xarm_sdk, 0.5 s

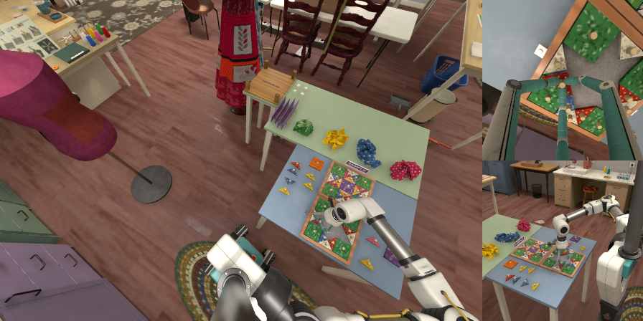R 464 -175 51, 0 0 -100, 25 -97 0, 9, tips 0 -12 199, 9 5 199, -8 5 199. Base. Camera 86 34 1038, 33 32 -89, 68 -73 -1
arm.set_servo_cartesian([463.8, -174.6, 51.3, 180.0, -0.1, 14.3])
arm.set_gripper_position(42)
arm.move_thumb(0.0, -11.8, 198.5)
arm.move_index(9.3, 5.0, 198.6)
arm.move_middle(-8.4, 4.9, 198.9)
base.move(0.0, 0.0, 0.0)

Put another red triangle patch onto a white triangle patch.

arm.set_servo_cartesian([464.2, -175.5, 40.2, 179.7, 0.0, 14.5])
arm.set_gripper_position(0)
arm.move_thumb(0.0, -8.0, 197.4)
arm.move_index(4.4, 2.2, 196.8)
arm.move_middle(-3.8, 2.9, 197.1)
base.move(0.1, 0.0, 0.0)
